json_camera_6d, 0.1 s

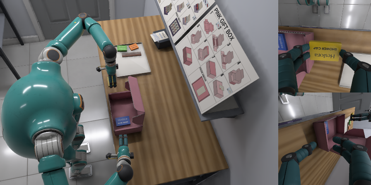R -83 257 1188, -10 -36 93, 2 -93 -36, 39, tips 0 -29 145, 12 27 147, -12 28 146. L -168 -74 1407, -5 61 79, -22 -78 58, 69, tips 0 44 145, 12 -42 147, -12 -42 146. Base. Camera 2120, 7 -51 -86
{"right": {"position": [-0.083, 0.257, 1.188], "rotation": [-0.995, 0.019, -0.099, 0.018, -0.934, -0.357], "gripper": 0.039, "thumb": [0.000, -0.029, 0.145], "index": [0.012, 0.027, 0.147], "middle": [-0.012, 0.028, 0.146]}, "left": {"position": [-0.168, -0.074, 1.407], "rotation": [-0.974, 0.146, -0.174, -0.221, -0.781, 0.584], "gripper": 0.069, "thumb": [0.000, 0.044, 0.145], "index": [0.012, -0.042, 0.147], "middle": [-0.012, -0.042, 0.146]}, "base": [0.000, 0.000, 0.000]}

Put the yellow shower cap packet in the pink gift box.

{"right": {"position": [-0.083, 0.257, 1.187], "rotation": [-0.995, 0.019, -0.098, 0.018, -0.934, -0.358], "gripper": 0.039, "thumb": [0.000, -0.029, 0.145], "index": [0.012, 0.028, 0.146], "middle": [-0.012, 0.028, 0.146]}, "left": {"position": [-0.164, -0.028, 1.379], "rotation": [-0.976, 0.148, -0.161, -0.215, -0.774, 0.595], "gripper": 0.054, "thumb": [0.000, 0.033, 0.145], "index": [0.012, -0.033, 0.146], "middle": [-0.012, -0.034, 0.146]}, "base": [0.000, 0.000, 0.000]}
